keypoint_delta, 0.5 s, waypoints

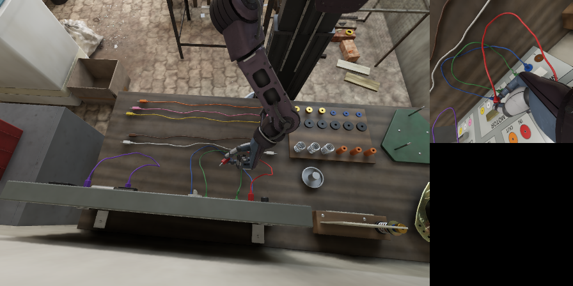R 26 578 173, -94 32 -11, 32 76 -57, 0, tips 12 30 105, 13 49 106, 5 38 53, -8 36 47, -18 35 43. Base. Camera 739, -2 93 36, 100 3 0

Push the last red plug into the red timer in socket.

R461476515517478413515477430t502510497i502489496m500500501r500500500l500500499 B500500500
